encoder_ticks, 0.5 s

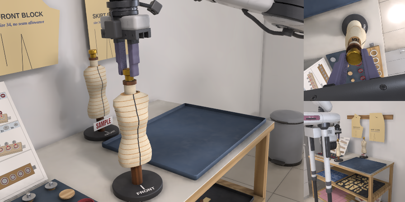R joints -94 106 79 83 75 102 90, 597 422 1069, 1 -1 -100, -99 -13 -1, 27. Torso joints 623. Base. Camera 25 830 1213, 74 -61 -30, -65 -76 -5
982,3249,2946,2996,2898,3209,3067,27,623,0,0,2048

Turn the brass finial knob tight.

983,3243,2938,2999,2907,3218,3188,19,623,0,0,2048
